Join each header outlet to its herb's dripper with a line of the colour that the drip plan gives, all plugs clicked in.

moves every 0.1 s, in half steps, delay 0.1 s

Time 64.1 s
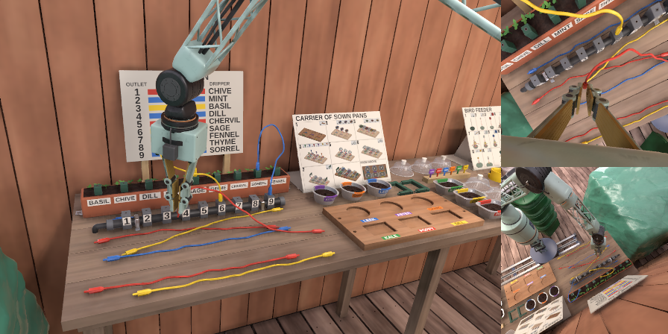C522 R455624476495599516596509475011e532456423

R517490527535478490500
R517488529534476492500
R517488529532474494500
R517490529528474495500
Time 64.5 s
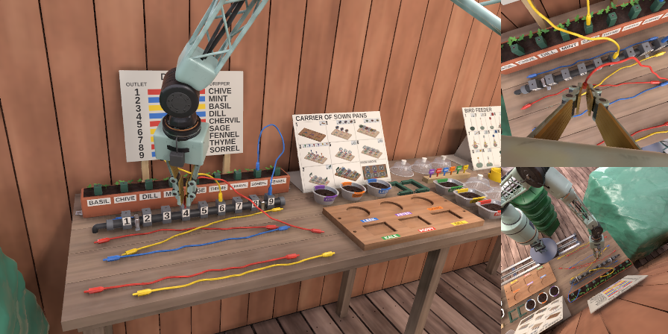C522 R459621482496593537600507493011e531453417

R517490529524474497500
R517492529520474499500
R519496529516474499500
R521500531514474501500
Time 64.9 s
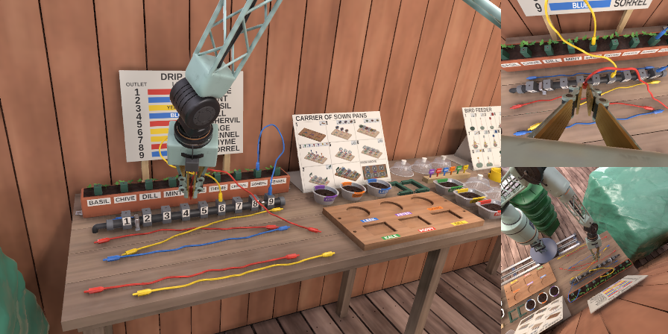C522 R462619489489586551599504513011e532450416

R524508535510476500500
R530518540506476500500
R530530538504482500500
R527540525
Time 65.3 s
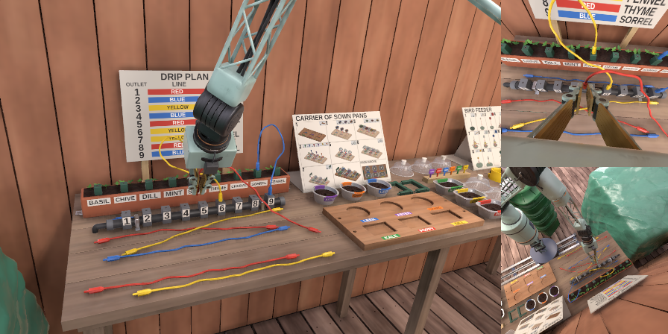C522 R467621496480582554595502531011e536449422

R515532513
R506516504
R502502500500500498500
hold
